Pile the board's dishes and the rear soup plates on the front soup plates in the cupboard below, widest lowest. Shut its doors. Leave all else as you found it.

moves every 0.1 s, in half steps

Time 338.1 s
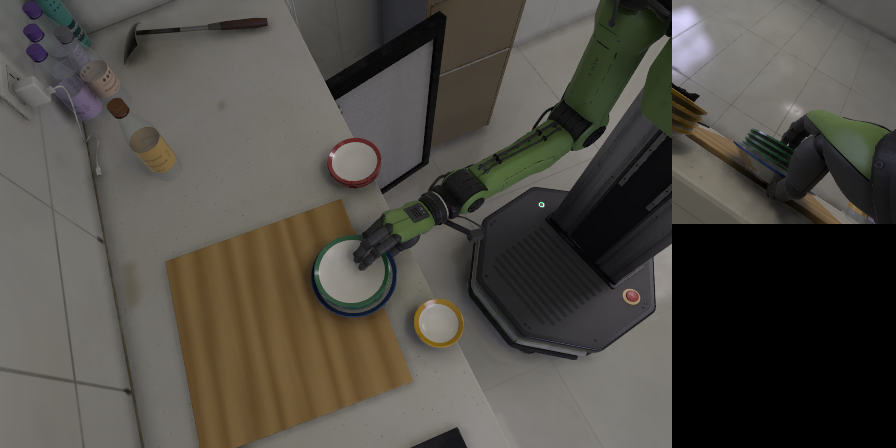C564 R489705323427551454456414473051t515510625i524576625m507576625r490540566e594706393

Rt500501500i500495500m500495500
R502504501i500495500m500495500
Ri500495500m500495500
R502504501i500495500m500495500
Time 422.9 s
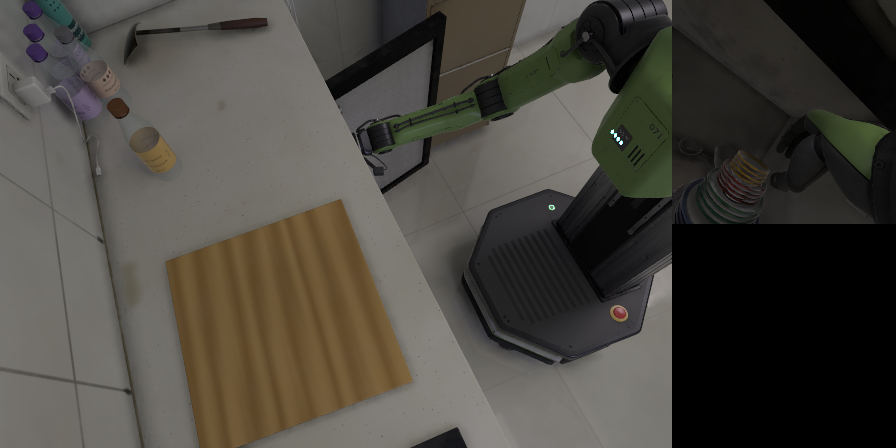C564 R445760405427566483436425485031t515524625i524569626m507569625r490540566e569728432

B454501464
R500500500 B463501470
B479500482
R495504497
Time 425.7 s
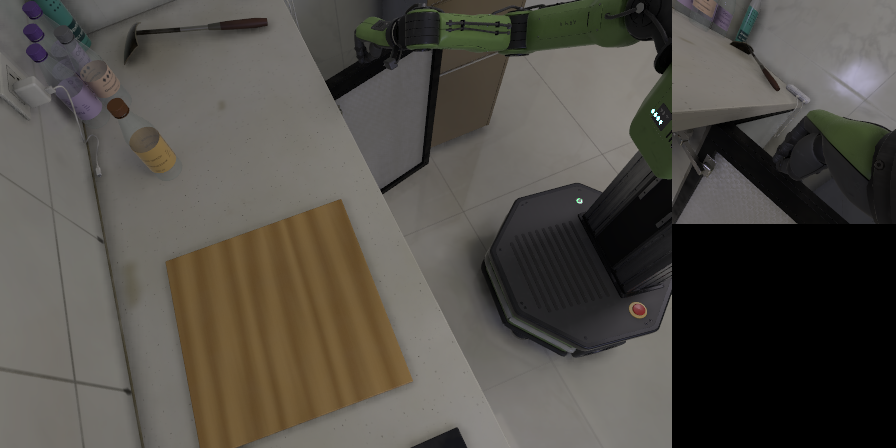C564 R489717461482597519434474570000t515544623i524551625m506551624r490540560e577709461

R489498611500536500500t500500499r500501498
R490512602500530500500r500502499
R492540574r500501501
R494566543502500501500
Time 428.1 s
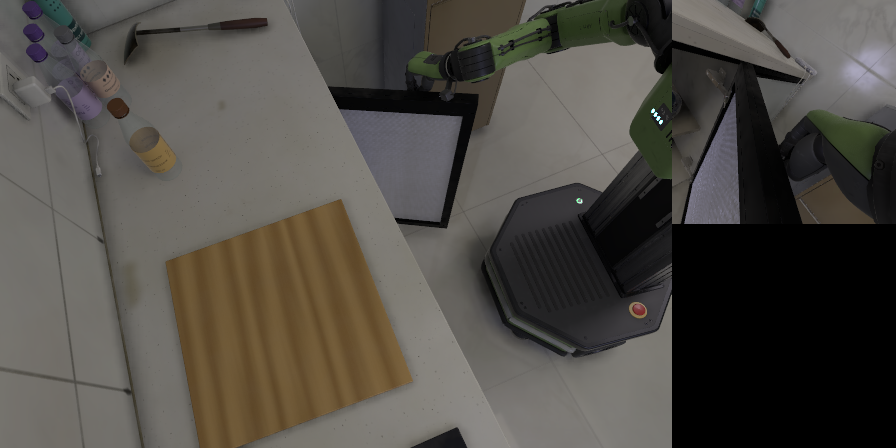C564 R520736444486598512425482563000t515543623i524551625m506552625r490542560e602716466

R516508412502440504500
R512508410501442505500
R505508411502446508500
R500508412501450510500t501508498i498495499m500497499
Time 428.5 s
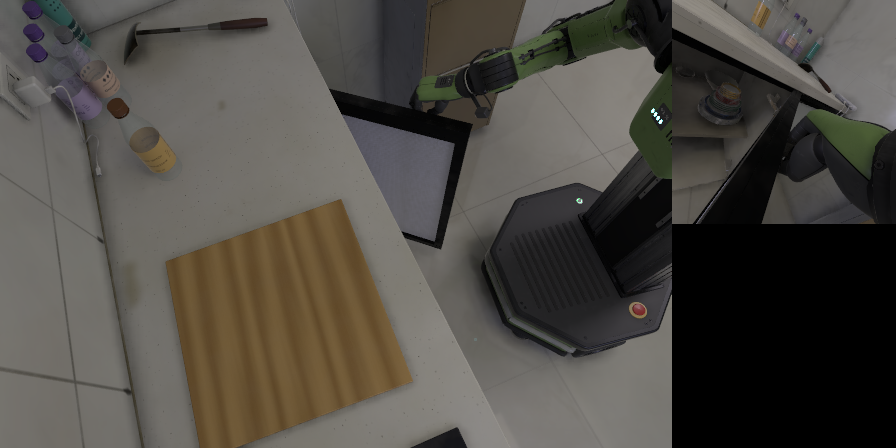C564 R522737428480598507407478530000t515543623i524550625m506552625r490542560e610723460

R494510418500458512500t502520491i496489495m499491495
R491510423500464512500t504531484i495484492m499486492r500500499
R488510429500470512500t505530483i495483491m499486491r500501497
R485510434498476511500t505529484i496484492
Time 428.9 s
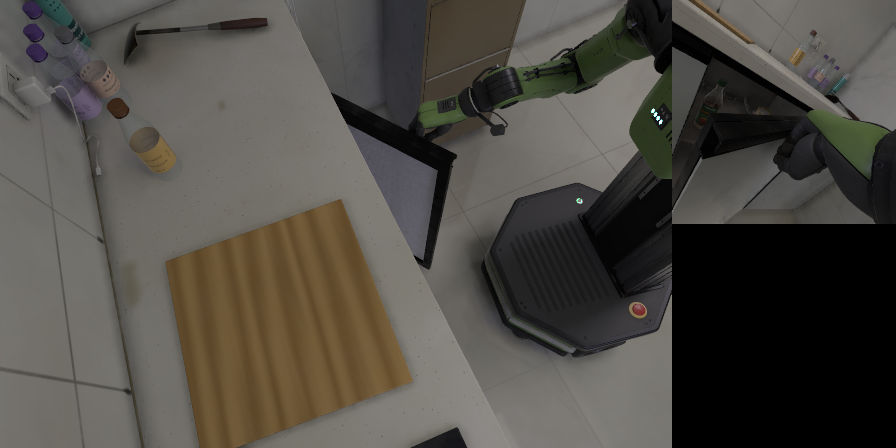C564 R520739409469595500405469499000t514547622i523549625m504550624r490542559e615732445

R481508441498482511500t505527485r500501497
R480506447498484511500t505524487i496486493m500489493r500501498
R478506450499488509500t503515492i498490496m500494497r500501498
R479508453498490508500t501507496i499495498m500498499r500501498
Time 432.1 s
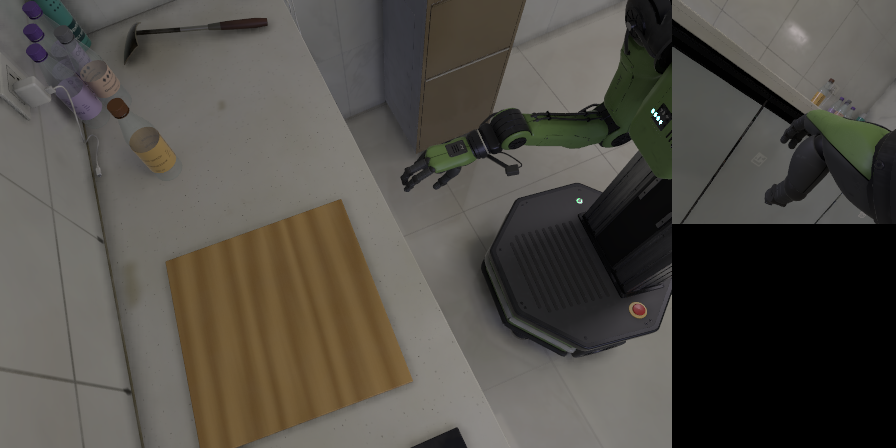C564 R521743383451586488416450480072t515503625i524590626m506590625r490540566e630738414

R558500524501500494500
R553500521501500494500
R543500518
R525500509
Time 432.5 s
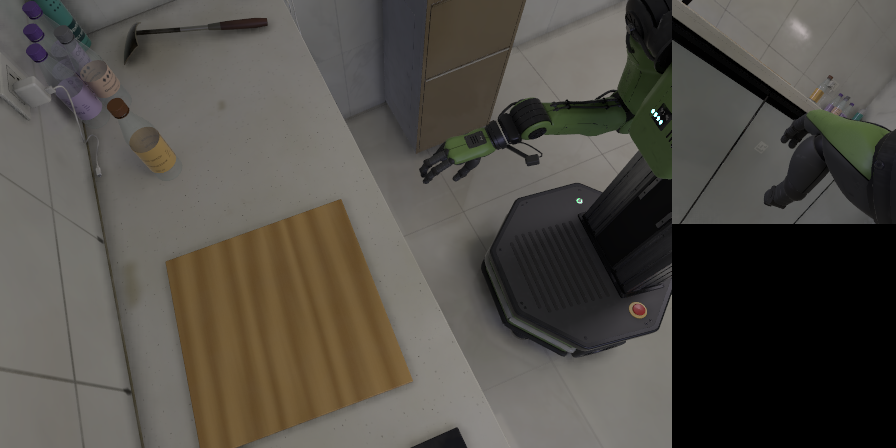C564 R532743388454588489414453479073t515503625i524591626m506590625r490540566e640736421

R508500502501500498500
hold
hold
hold
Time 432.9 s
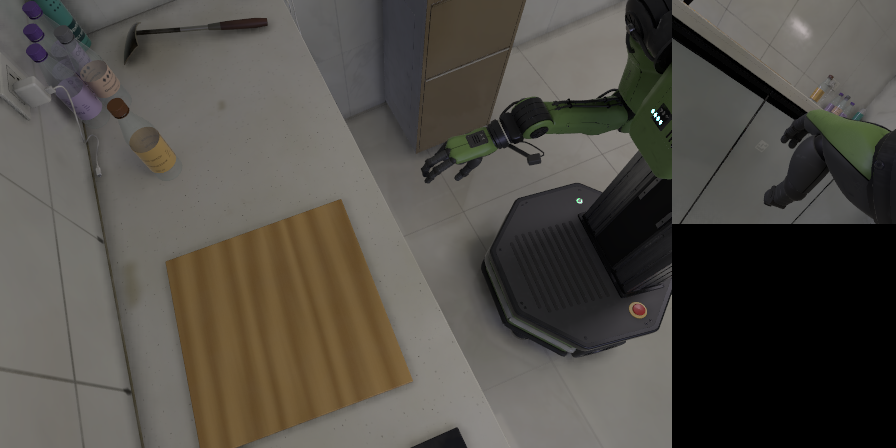C564 R532743388455588489414453479073t515503625i524591626m506590625r490540566e640735421

hold
hold
hold
hold
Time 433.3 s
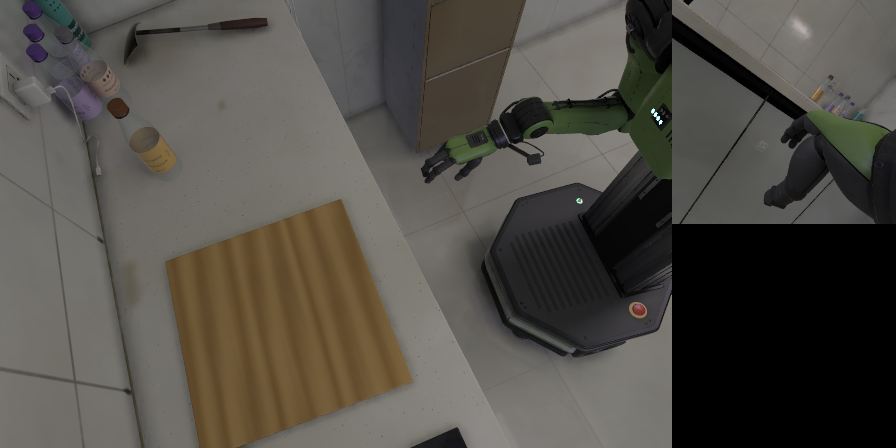C564 R532743388455588489414453479073t515503625i524591626m506590625r490540566e640735421

hold
hold
hold
hold
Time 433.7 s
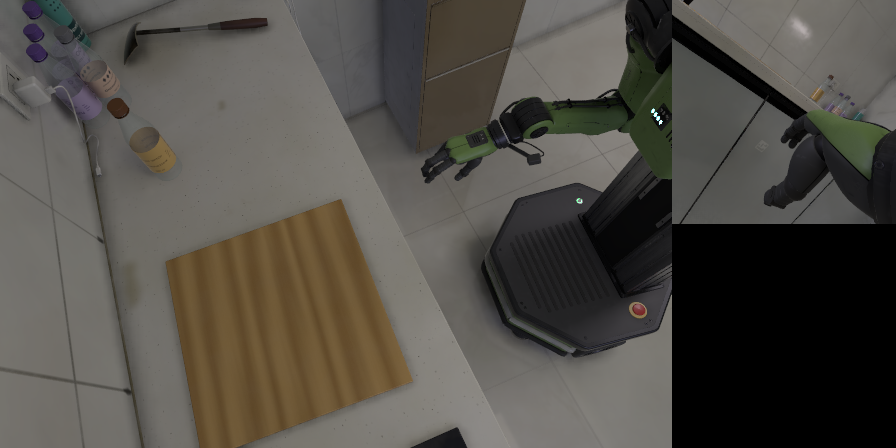C564 R532743388455588489414453479073t515503625i524591626m506590625r490540566e640735421

done
